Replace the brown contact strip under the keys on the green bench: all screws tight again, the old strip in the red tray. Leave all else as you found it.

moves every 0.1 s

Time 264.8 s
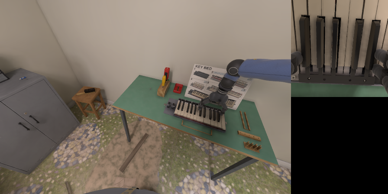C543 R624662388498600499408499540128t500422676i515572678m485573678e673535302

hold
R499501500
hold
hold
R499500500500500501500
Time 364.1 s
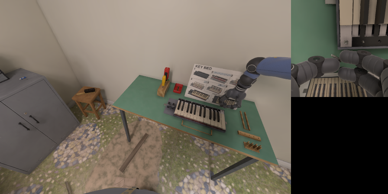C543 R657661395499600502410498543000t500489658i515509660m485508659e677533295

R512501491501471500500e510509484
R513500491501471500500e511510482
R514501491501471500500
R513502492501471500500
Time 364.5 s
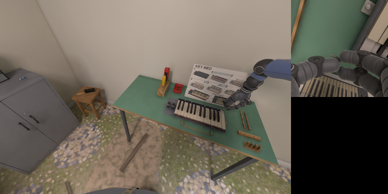C543 R664661391498600503400498499000t500489658i515509660m485508659e680534289

R512504490501471500500e509512485
R512507488501473500500
R511512488501476500500
R507515490500483500500
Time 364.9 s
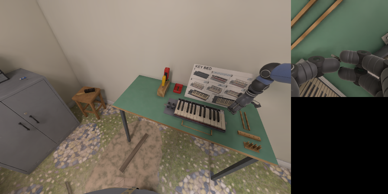C543 R669665386496600503409498458000t500489658i515509660m485508659e683537284

R503517491500490500500e505514492
R500517493500494500500e506520491
R500515494500496500500e505517492
R500510496
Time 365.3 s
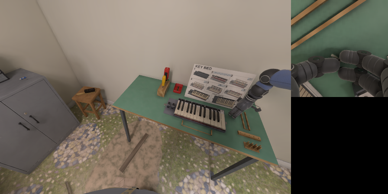C543 R671672383495600502415497448000t500489658i515509660m485508659e685543282

R499506499
R499503500
R499504500
hold
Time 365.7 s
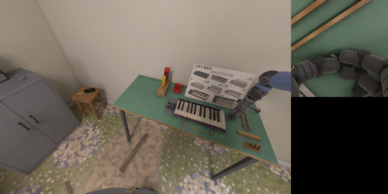C543 R671675382495600502415497448000t500489658i515509660m485508659e685544282

hold
hold
Ri500499499m500501500
Rt500497500i500503499m500504500
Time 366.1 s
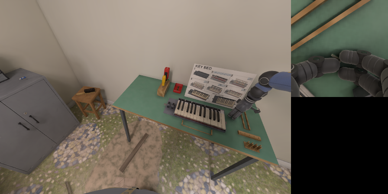C543 R671675382495600502415497448000t500489658i515509660m485509659e685544282

Rt500494501i500506500m500507501
Rt500493501i500507501m500507501
hold
Rt500498500i500503500
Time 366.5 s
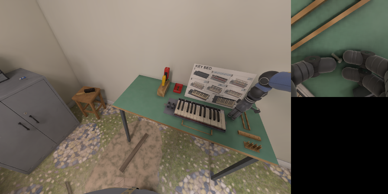C543 R671675382495600502415497448011t500482659i515515660m485516660e685544282

hold
hold
hold
hold
R498499500500491499500t500502499i500499499m500499499
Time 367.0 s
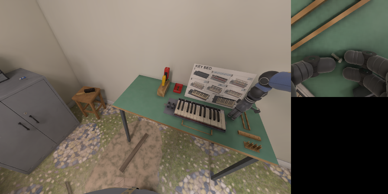C543 R671675382496600502416498446012t500482659i515517660m485516660e685544282

R497499500500482499500t500506497i500496498m500496498
R497499500500479499500t500502499i500499499m500498499
R497500499499479499500t500505498i500496499m500496498
R497500499499482499500t500507496i500494497m500493497
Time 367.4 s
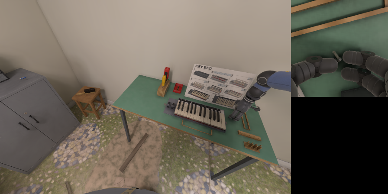C543 R670675382497600500436498423004t500487656i515514659m485513658e684542284

R497500500500486499500t500508496i500493497m500493497
R498500501500492499500t500497503i500501502m500502502
Rt500497503i500502502m500502502
hold
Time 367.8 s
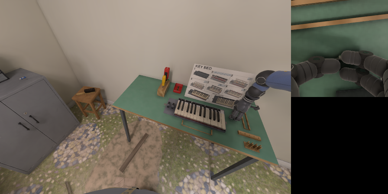C543 R670675382498600500445499417000t500490656i515512659m485511659e684542285

R499501500500500500500t500498502m500501501
hold
R499500500t500496503i500501501m500502501
Rt500494503i500503501m500504501
R499499500t500493503i500505501m500505501
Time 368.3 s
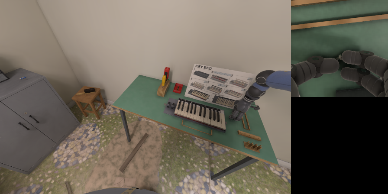C543 R670674382498600500445499417004t500487657i515514660m485514660e684542285

R499499500t500493502
R499499500t500495502m500502500
R499498500t500496501
R499498500
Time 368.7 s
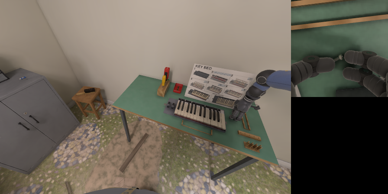C543 R670674382497600500445499417014t500480659i515517660m485516660e684541285

R499497500t500500501
R499497500t500501500
R499498500t500502500
R499499500
R499499500
hold
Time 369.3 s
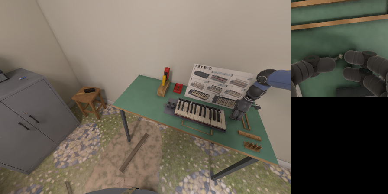C543 R670673382497600500445499417012t500482659i515517660m485517660e684541284

hold
R499499498500487501500t500501499i500499500m500499500
R499498497500474501500t500505497i500496498m500496498
R499497497500470501500t500502499i500499499m500498499
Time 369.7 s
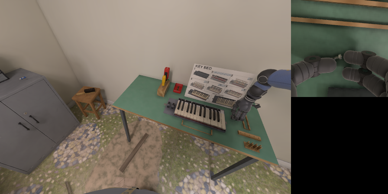C543 R670673381496600499467498405008t500485657i515515659m485515659e684540284

R498498497499470501500t500505498i500496498m500496498e502508498
R499499497499470501500t500500501i500500501m500499500
R500500497500470500500t500503499i500497499m500497499
R499499499500469500500t500499501i500501501m500500501
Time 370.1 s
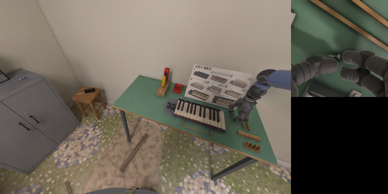C543 R669673380496600497514498401004t500487657i515513659m485512658e684542284

R499499498500470500500t500498501i500500501m500501501
R499500498500470500500e500502500
R500500498500470500500e501507499
R500501499500470500500m500501501
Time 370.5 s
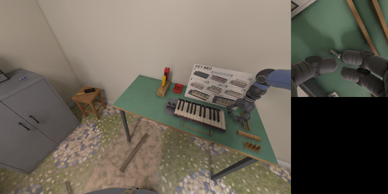C543 R670673379498600496557498418007t500485658i515514660m485513659e683541285

R501501499500470500500
R500501499500470500500
R500501498500473499500
R500500499500483499500e501506499
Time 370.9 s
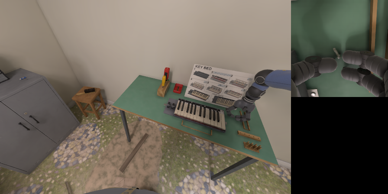C543 R670674379501600495586497449007t500484658i515514660m485514660e683539286

R499499500
hold
hold
R499502500
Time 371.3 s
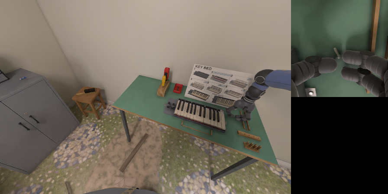C543 R670674379501600495587497451007t500484658i515514660m485514660e683540286

R499503500
R499503499
R499502499
R499502500
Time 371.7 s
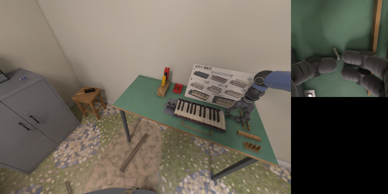C543 R670675378501600495587497451007t500484658i515514660m485514660e683541286

hold
R499500500
hold
hold
R499500501
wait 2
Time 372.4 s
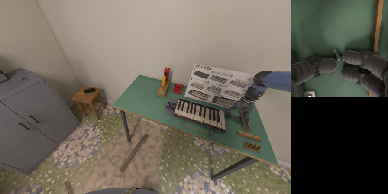C543 R670676379501600495587497451007t500485658i515514660m485514660e683542287

hold
R499500500
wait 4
Rt500500501
hold
hold
R499500499
hold
hold
hold
Rt500505500i500495500m500495500
hold
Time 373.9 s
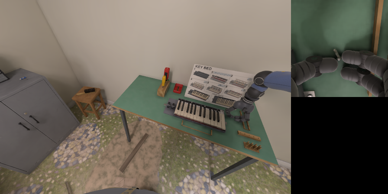C543 R670676378501600495587497451002t500487659i515512660m485512660e683542286

Ri500495500m500495500
Rt500499500i500499500m500499500
Rt500500499m500500499
hold
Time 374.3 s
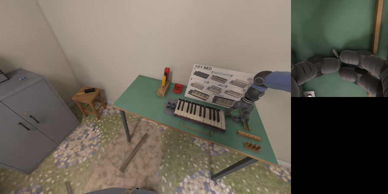C543 R670676378501600495587497451000t500488658i515510660m485509660e683542286

Rt500502499i500499499m500499499
hold
Ri500499500
Rt500501500
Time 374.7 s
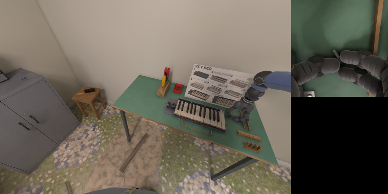C543 R670676378501600495587497451000t500489658i515510660m485508659e683542286

hold
R499499500
R499497500
R499493500
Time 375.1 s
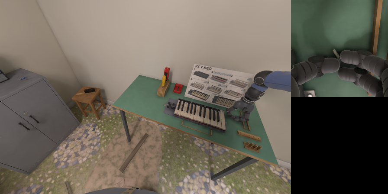C543 R670675378501600495587497451000t500489658i515510660m485508659e683541286

R499490500
R499492500
hold
hold
hold
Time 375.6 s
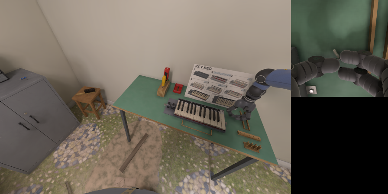C543 R671673378501600495587497451000t500489658i515510660m485508659e683540285

R499493502500510500500
R498487503500520500500
R498487503500526500500
R499490504499529500500e501502498
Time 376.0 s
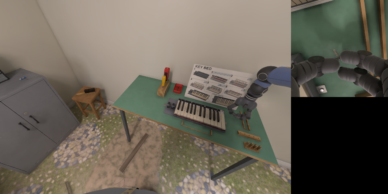C543 R670669379499600496571497430000t500489658i515510660m485508659e684541284

R499491504499530500500e501502498
R499491504500530500500e502503496
R499492504500530500500
R498492505500531501500
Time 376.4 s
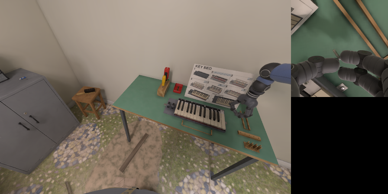C543 R670664381497600496532497405000t500489658i515510660m485508659e684540284

R497492505499531502500
R497492505499530503500
R495492506499528504500
R494493507499527506500
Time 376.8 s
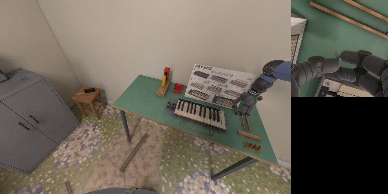C543 R669661383491600497486496401000t500489658i515510660m485508659e685543283

R491495508499523509500
R489496508499519511500e503508495
R487498509499514513500e502508497
R486499509500510515500
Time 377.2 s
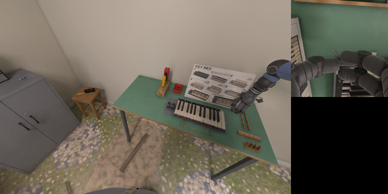C543 R664659387475597500459489410000t500489658i515510660m485508659e685545282

R486500509500508515500
R486499509500508515500
R485501509501508515500
R485500509501508516500
